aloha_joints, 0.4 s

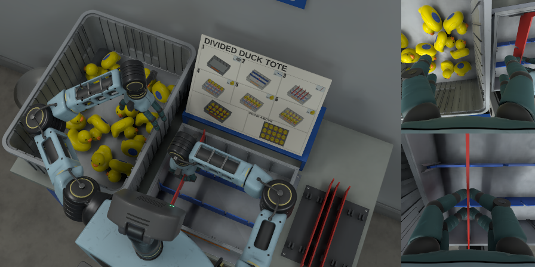R joints 86 -1 -93 94 -95 88 -4, 352 103 120, 1 0 -100, 14 -99 0, 0, tips 18 -6 130, 19 7 131, -19 7 130, -19 -6 130. L joints 70 65 -48 116 93 -115 138, 410 291 255, 0 0 -100, 0 -100 0, 112, tips 19 66 131, 19 -66 131, -19 -66 131, -19 66 131. Torso joints 595. Base. Camera -103 -261 1699, 34 23 -91, 53 -85 -1
[1.218, 1.140, -0.839, 2.023, 1.617, -1.999, 2.410, 1.00, 0.019, 0.066, 0.131, 0.019, -0.066, 0.131, -0.019, -0.066, 0.131, -0.019, 0.066, 0.131, 1.497, -0.013, -1.616, 1.637, -1.665, 1.528, -0.062, 0.00, 0.018, -0.006, 0.130, 0.019, 0.007, 0.131, -0.019, 0.007, 0.130, -0.019, -0.006, 0.130, 0.595, 0.000, 0.000, 0.000]

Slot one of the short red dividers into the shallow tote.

[1.218, 1.140, -0.839, 2.023, 1.617, -1.999, 2.410, 1.00, 0.019, 0.066, 0.131, 0.019, -0.066, 0.131, -0.019, -0.066, 0.131, -0.019, 0.066, 0.131, 1.459, -0.020, -1.661, 1.617, -1.703, 1.486, -0.068, 0.00, 0.018, 0.019, 0.114, 0.019, -0.031, 0.100, -0.019, -0.029, 0.102, -0.019, 0.029, 0.102, 0.595, 0.000, 0.000, 0.000]
